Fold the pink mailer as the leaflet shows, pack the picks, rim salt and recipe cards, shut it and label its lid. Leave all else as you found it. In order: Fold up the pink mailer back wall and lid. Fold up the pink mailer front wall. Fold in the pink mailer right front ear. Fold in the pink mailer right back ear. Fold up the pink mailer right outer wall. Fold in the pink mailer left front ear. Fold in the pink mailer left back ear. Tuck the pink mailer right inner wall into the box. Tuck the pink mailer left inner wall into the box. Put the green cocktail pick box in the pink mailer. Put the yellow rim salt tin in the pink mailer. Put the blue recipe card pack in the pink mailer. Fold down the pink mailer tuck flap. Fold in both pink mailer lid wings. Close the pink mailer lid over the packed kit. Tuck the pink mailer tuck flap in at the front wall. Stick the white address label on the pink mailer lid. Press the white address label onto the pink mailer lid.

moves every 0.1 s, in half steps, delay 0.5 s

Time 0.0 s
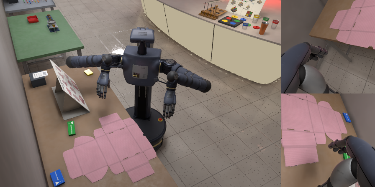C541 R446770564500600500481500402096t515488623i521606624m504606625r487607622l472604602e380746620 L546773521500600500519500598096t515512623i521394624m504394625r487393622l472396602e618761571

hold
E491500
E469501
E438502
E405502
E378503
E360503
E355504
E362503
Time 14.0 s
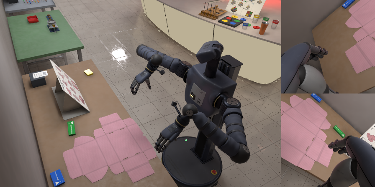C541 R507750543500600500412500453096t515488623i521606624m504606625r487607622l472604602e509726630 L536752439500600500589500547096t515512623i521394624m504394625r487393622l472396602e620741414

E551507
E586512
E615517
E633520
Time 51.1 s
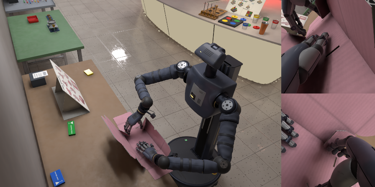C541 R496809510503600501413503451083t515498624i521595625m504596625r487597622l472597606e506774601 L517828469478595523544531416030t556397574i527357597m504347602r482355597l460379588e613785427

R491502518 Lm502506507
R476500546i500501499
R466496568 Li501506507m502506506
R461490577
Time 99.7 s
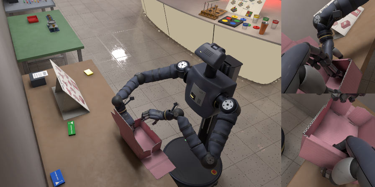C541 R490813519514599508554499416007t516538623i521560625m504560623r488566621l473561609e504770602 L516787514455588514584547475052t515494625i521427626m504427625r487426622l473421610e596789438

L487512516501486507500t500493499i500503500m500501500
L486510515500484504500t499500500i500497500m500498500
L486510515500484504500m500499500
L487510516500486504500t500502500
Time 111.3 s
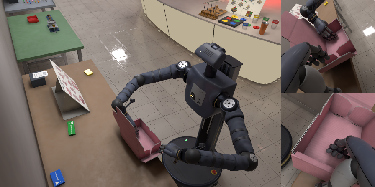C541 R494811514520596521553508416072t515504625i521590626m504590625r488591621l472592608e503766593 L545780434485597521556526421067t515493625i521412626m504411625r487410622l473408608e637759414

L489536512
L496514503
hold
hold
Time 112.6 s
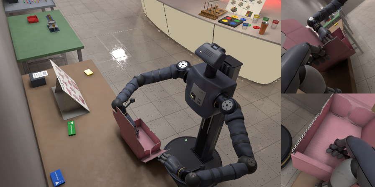C541 R494811514520596521553508416072t515504625i521590626m504590625r488591622l472592608e503767593 L540796440470583547545555430071t515496625i521411626m504411625r487410622l473408608e638771417

L469498547519500512500e478550525
L469504547520500510500e477562533
L468508545518500509500e476556535
Rr497506500 L470512541507500504500e477536524
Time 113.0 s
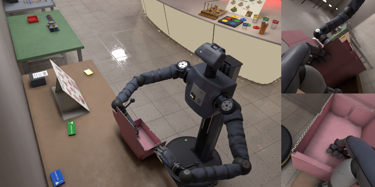C541 R494811514520596521553508416072t515504625i521590626m504590625r488591622l472592608e503766593 L533792451464572559538569438070t515496625i521411626m504411625r487410622l473408608e634776419

L473512540495500497500e479510510
L477512537483500489500
L478512534476500486500
L482512527472500484500
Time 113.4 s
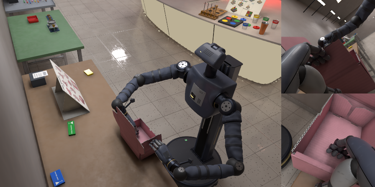C541 R494811514520596521553508416072t515504625i521590626m504590625r488591622l472592608e503767593 L527791462458561568532580449070t515496625i521411626m504411625r487410622l473408608e629787425

L485512521469498482500
L487512516469498482500
L489512512470500480500
L491512509470500480500m500499500
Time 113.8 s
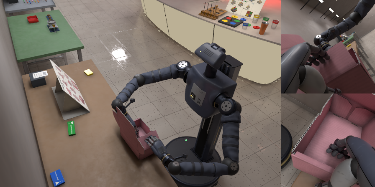C541 R494811514520596521553508416072t515504625i521590626m504590625r487591622l472592608e503766593 L522794469462569561536572441070t515496625i521411626m504411625r487410622l473408608e624786426

L493514510469500482500
Rr498505500 L493520510469500482500e465462494
L492526507471500481500t500498500i500503500m500504501r500504500l500506501
L496526500478500486500t500497500i500504500
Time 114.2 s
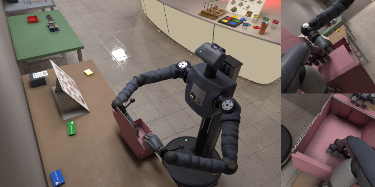C541 R494811514520596521553508416072t515504625i521590626m504590625r487591621l472592608e503766593 L520797473473586544545551427070t515496625i521411626m504411625r487410622l473408608e618779422

L500524496487500491500t500493500i500504500m500505500r500505500l500507501
R500514500 L503520495492500494500t500497500i500504500m500499500r500505500
L501522494491500495500t500494500i500499500r500505500l500505500
Rr498505501 L500522496491500495500t500497500m500498500r500505500l500503500
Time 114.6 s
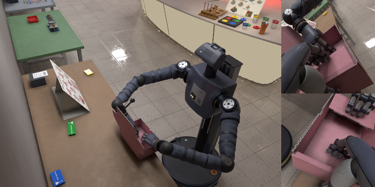C541 R494811514520596521553508416072t515504625i521590626m504590625r487591621l472592608e503767593 L519801474486596523551527418070t515496625i521411626m504411625r487411622l473410608e611772421

L500520496494500495500t500494500r500501500l500505500
L501520494496500496500t500499500i500503500m500502500l500497500
L502520492496500498500t500495499i500505500m500504499r500501500l500497500
L502518492495500497500t500496499i500506500r500501500l500498500
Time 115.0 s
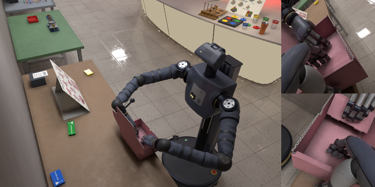C541 R494811514520596521553508416072t515504625i521590626m504590625r487591621l472592608e503767592 L520806473491598515552518416063t515491625i521414625m504412626r487417622l473417609e609771421

L502516492494500495500t500495499i500505500m500504500l500502500
L501514494496500496500t500496500i500506500m500504500r500501500l500504500
L501512494496500498500t500496500m500504500
L500506496496500498500t500496500i500505500m500503500l500503500
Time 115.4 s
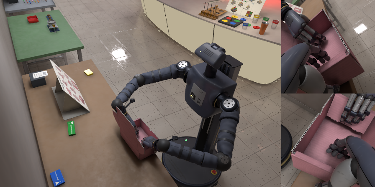C541 R494811514520596521553508416072t515504625i521590626m504590625r488591621l472592608e503766592 L520809472493599511552513416057t515486625i521415625m504413625r487418622l473417609e609771422

L500500496495500497500t500496500i500505500m500503500r500501500l500503500
L500498496t500496500i500505500m500503500l500503500
L500496496497500496500i500506500m500503500l500503500
L501496494497500496500t500496499i500507499m500504500r500501500l500503500
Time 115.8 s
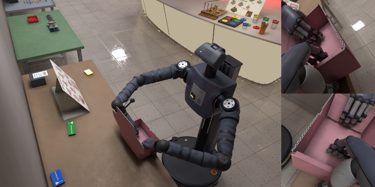C541 R494811514520596521553508416072t515504625i521590626m504590625r488591622l472592608e503766592 L521812471495600508552509415047t516480624i521420625m504418625r487419622l472421609e608771422

L501496494496500498500t500495499i500507499m500504500l500503500
L503496495496500498500t500494499i500508499m500504500r500501500l500503500
Rr498502501 L503494495t500494499i500507499m500504499r500502500
L501494494496500498500t500494499i500508499m500504499l500503500
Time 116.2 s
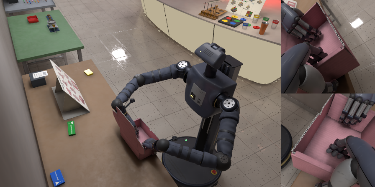C541 R494811514520596521553507416072t515504625i521590626m504590625r488591622l472592608e503767592 L521811470497600505553506415040t516476624i521422626m504421625r488420622l472424609e608770422

Rr498500501 L500496496t500493499i500508499m500504500r500502500
Rr498500501 L499496497497500496500t500493499i500509499m500504500r500502500l500503500
Rr498499501 L500496496497500496500t500492498i500509499m500504500r500502500l500503500
Lt501491497i500511498m500506499r500502500l500503500
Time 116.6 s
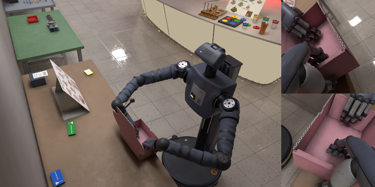C541 R494811514520596521553507416072t515504625i521590626m504590625r488594621l472592608e503767592 L522810469498600502553503415030t516471623i521427625m504426625r488421622l472428609e607769421

Rr498498501 Lt501489496i499512497m500506498r500503500l500503500
Lt501488496i499513497m500507498
Rr498497501 Lt501487496r500503499
Lt501486495i500514496r500503499
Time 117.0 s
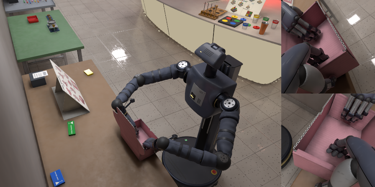C541 R494811514520596521553507416072t515504625i521590626m504590625r488594622l472592608e503767592 L522809468500600500553500415023t516467623i521429626m504429625r488424622l472431609e607768421

Rr498496501 Lt502484494m500507498l500501500
Lt502483494i500515496r500502500
Rr498495500 Lt502482494r500502500
Lt502481493i499516496m500508498
R499514506r498495501
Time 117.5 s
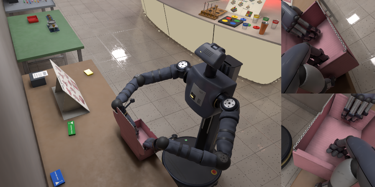C541 R494811513520596521554507416072t515504625i521590626m504590625r488594622l472592608e503767592 L522809468500600500553500415021t516466623i521431626m504430625r488427621l472434609e607768421

Rr498495501 Lt502479492i499518495m500509498r500502500l500501500
Rr498494501 L500496500t503478491m500510497
L501494498t503477490i499519494r500502500l500502500
L499492497t503475489i499519494r500503500
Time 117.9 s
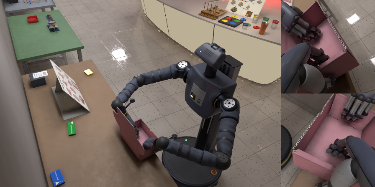C541 R494811513520596521554507416072t515504625i521590626m504590625r487593621l472592608e503767592 L522809468500600500553500415021t516466623i521431625m504430625r488430621l472434609e607768421

Rr499493501 Lt503475489i500519494m501509497
Rr499493502
Lt503476489i500518494m501508497r500503500l501502500
R499516506 Lt503478490i499515495m500506499l501503500
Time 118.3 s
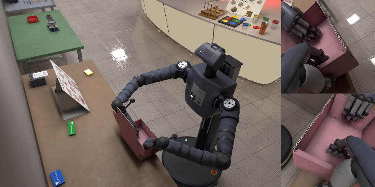C541 R494811513520596521554507416072t515504625i521590626m504590625r487593621l472592608e503767592 L523809468500600500553500415018t516465623i521432625m504432625r488431621l472435609e607767421

Rr499497501 Lt503477488i499516494m500506498r500503499
Lt503475487i499518493m500507498r500503499l500502500
Lm500508497l500502499
R501516507504502506500t499500500r498498501 L496500503t502481491i498514495m500506498r500501500
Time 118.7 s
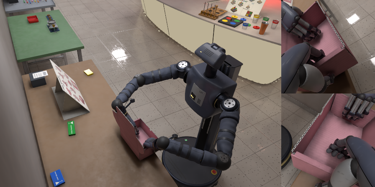C541 R494811513520596521554507416072t515503625i521590626m504590625r487589621l472592608e503767592 L523808468500600500553500415005t516458621i521439624m504438623r488434621l472436609e607767421

R504514509496502516500 L497504501502500496500t501487495i498510497m500503499r500500501l500501500
R506510510490504524500 L497506501503500495500t500491497i498508498m500502500r500499501
R506500510486504527500r499499501 L497508501503500495500t500494498i499506498m500501500l501500500
R509480509484504523500 L500510500504500493500t500496499i500505499
R510452507484502514500t501500500r501502499 L501512498504500493500t500497499i500504499
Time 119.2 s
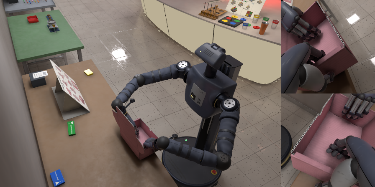C541 R494811513519596520553507416072t515503625i521590626m504590625r488589622l472592608e503767593 L523808468500600500553500415004t516458622i522440624m504439624r488438620l473439609e607767421

R510434507482506504500r501502499 L501516498504500493500t500498500i500503499m500499500l499500500
R510426507478512495500r501502499 L501518498504500493500t500497499m500501500l499499500
R511424510476516490500 L501520498504500493500
R512424511475516487500 L501518498503500495500t500497499
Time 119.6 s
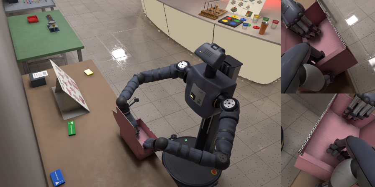C541 R494811515503599510550507414072t514503624i521590626m504590625r486588623l472592608e504767604 L522809468503600502552500415006t516460622i520440625m504439624r488437621l473439609e605768422

R511442510481512488500e508488538 L503518499503500495500
R506472505492506494500 L503518499504500493500t500498500
L501518498502500492500i500502500
R499502497 L502518496502500492500
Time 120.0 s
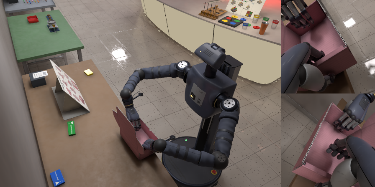C541 R497797516501600495544495410072t515503625i521590626m504590625r487590622l472592608e505765614 L522811468508600505552500415007t516461623i521440625m504439624r488437621l473439609e604769423

L502518496t501497499
R498502499 L502518496500500496500
hold
hold
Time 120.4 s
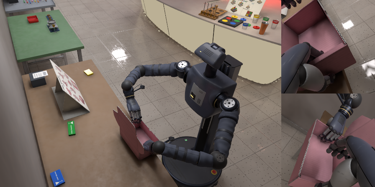C541 R499787517506598484537483409072t515503625i521590626m504590625r487591622l472592608e506763619 L522813468512599508552501415007t515462623i521441625m504440624r488437621l473438609e602770424

R523502480494514499500t500508500i500492500m500492500r500492500l501492501
R549502462485526499500t500511500i500489500m500488500r500488500l501488501
R559500454481528497500t500511500i500489500m500488500r500488500l500487500
R558500456481528497500t500510500i500488500m500488500r500488500l499489500
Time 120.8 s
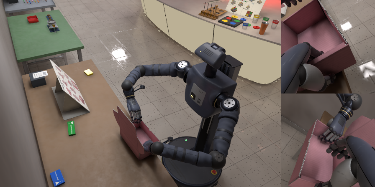C541 R499787517506598484537483409072t515503625i521590626m504590625r487591622l472592608e506763619 L522813469513599509552501415007t516462623i521441625m504440623r488438621l473438609e602770424

R559502454483530498500t500510500i500495500m500495500r500495500l500496500
R559502454483530498500t500502500i500494500m500495500r500495500l500497500
R560502452481528497500t500503500
R560504452481528497500m500499500
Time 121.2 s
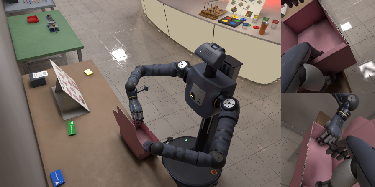C541 R506787512505597476525476406055t515511625i521581626m504581625r487582622l473582609e507765621 L522813469513599509552501415007t516462623i521441625m504440623r488438621l473438609e602770424

R553504453482530500500t500511498i500494499m500497499
R544506453484532501500t500503500i500498500m500499500
R534512455486532502500t499500500i500501500
R526516457487532503500t500496501
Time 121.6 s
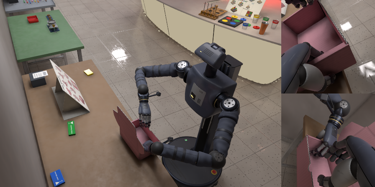C541 R518787502499593464504464407039t515519625i521573626m504573625r487573622l473575609e508771618 L522813469513599509552501415007t516462623i521441625m504440623r488438621l473438609e602770424

R521520459488534505500
R518522460488534505500t500499500
R516522459488534505500e550558431
R515522461491530504500
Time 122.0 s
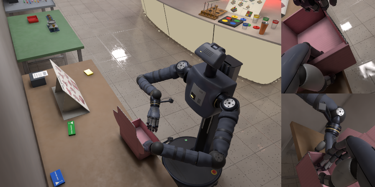C541 R530788492491588453484452414029t515525624i521569625m504571625r487572622l472574609e512786605 L522813469513599509552501415007t516462623i521441625m504440623r488438621l473438609e602770424

R508520475494518504500
R500522491499508502500
R498524499
R498522499 L504518496500498496500
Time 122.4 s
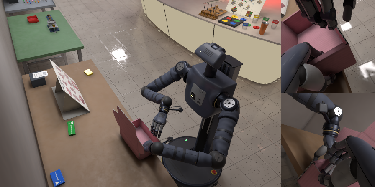C541 R534792483477583449465444425034t515522625i521571625m504571625r487572622l472574609e523801591 L522813469513599509552501415007t516462623i521441625m504440623r488438621l473438609e602770424

R498518499
R500518500
R500522500
R498526499
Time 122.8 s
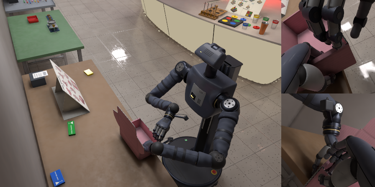C541 R536796479469581450457441431034t515522624i521571625m504571625r487572622l472574609e528805587 L522813469513599509552501415007t516462623i521441625m504440623r488438621l473438609e602770424

R498530499m501497501
R498534499m501495501
Rm501493501
R496530496m501491501
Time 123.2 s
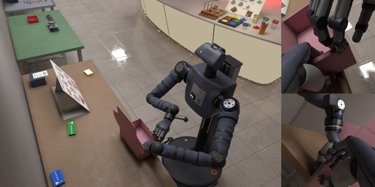C541 R536798479469580449458440432035t515522624i521571625m503574625r487572622l472574609e529807588 L522813469513599509553501415007t516462623i521441625m504440623r488438621l473438609e602770424

Rm501489500
Ri500498500m501488500
Rm501487499
Ri500497499m501486499 Lt501495499m500499501r500498501
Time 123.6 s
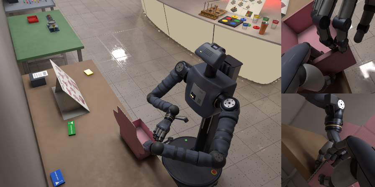C541 R536799480467579448459438433038t515522624i521573626m504578625r487572622l472574609e530807590 L522813469513599509553501415007t516462623i521441625m504440623r488437621l473438609e602770424

Rm501485499
Rm501484499
R496528496m501483498 Lt501493498i500503499m500500501
R496516496m501482498 L502518496t502484494i500507498m500502501r500499501
R497502496m501482497 Lt503475488i499512495m500504499r500501500l500501500
R499490497m501482496e487486487 Lm500505499
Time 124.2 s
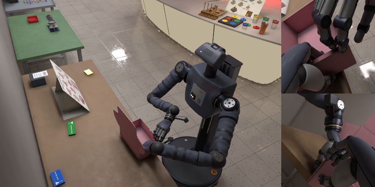C541 R536799480467578447459438433038t515522624i521572626m504577626r487572622l472574609e530808590 L522813469513599509553501415007t516462623i521441625m504440623r488437621l473438609e602770424

R500480500506496496500t500496500i500505501m501488496r500504500l500504500e481480488
R495468509510484494500t500487500i500514501m501498498r500512500l500512500e463466502 L503508499t503477489i500512496l500501500
R490460520515474492500t500482500i500519500m500520502r500515500l501515500e444448518 L499500497
R480460530517468493500t500485500m499523503r500514500 L488500492499502497500
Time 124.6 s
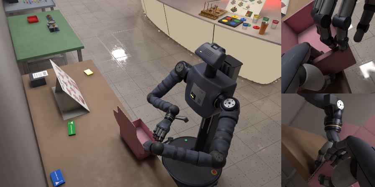C541 R536798480467579448459439433035t515522624i521570625m504574627r487572622l472574609e530807589 L522813468513599509553501415006t516461623i521441625m504440624r488437621l473438609e602770424

R474466538514464494500r500509500 L476500486499504497500
R463476546514464494500m499514500l499503499 L470500485499506497500i499513495m500506499r500501500l500501500e469488513
R453482553513464496500 L468500484
R448484554513464497500l499502499 L470502485500504500500
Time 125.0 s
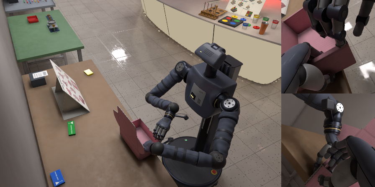C541 R536793481474583451462444426041t515515625i521579626m505563624r487579622l472583609e522800589 L522813468514599509553501415005t516460623i520441625m504440624r488437621l473439609e602770424

R448484559513468496500 L470502485500506500500
R453476570516482495500 L471502483498506499500t504476489r500501500l500501500
R459472580519500494500 L471502486498504499500t503482493i500510497m500504499
R469470587521514495500 L482502491t501494498i500503499m500501500
